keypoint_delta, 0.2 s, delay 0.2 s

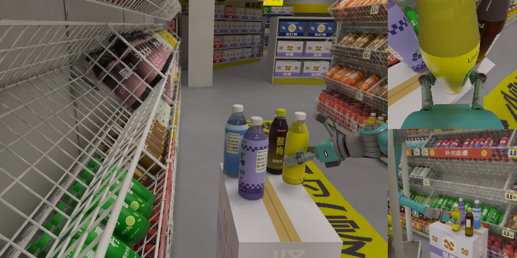R 299 374 891, -75 43 50, 56 0 83, 63. Camera 987, 0 31 95, 100 -1 0

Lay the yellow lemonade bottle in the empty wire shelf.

R495410498505500505491499490
